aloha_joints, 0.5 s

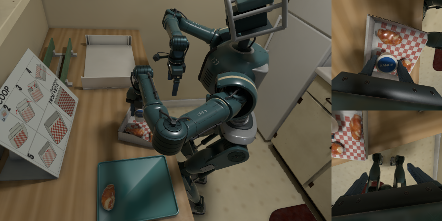R joints 101 8 -83 114 -76 93 -91, 278 39 131, -1 -1 -100, 33 -94 1, 110. L joints 99 57 -96 122 95 -89 -26, 379 216 73, 1 1 -100, -100 2 -1, 54. Torso joints 342. Base. Camera 225 865 737, 6 -73 -68, -98 -18 12
[1.732, 0.989, -1.672, 2.134, 1.653, -1.562, -0.450, 0.49, 1.762, 0.132, -1.447, 1.997, -1.325, 1.632, -1.596, 1.00, 0.342, 0.000, 0.000, 0.000]

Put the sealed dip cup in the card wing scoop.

[1.634, 0.978, -1.719, 2.124, 1.541, -1.481, -0.446, 0.58, 1.762, 0.132, -1.447, 1.997, -1.325, 1.632, -1.596, 1.00, 0.342, 0.000, 0.000, 0.000]
